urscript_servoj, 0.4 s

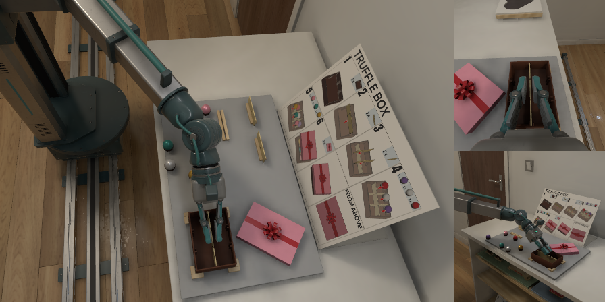R joints 57 80 164 151 -45 -39 -122, 463 -829 71, 0 -82 -57, -100 0 0, 11. Torso joints 642. Camera 388 -1014 837, 17 45 -88, 98 -18 9
servoj([0.9992, 1.3989, 0.164, 0.151, -0.7911, -0.6739, -2.1284])
rq_move(226)
set_torso([0.642])

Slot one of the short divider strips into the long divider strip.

servoj([0.9017, 1.4624, 0.147, 0.134, -0.8009, -0.7871, -2.0962])
rq_move(206)
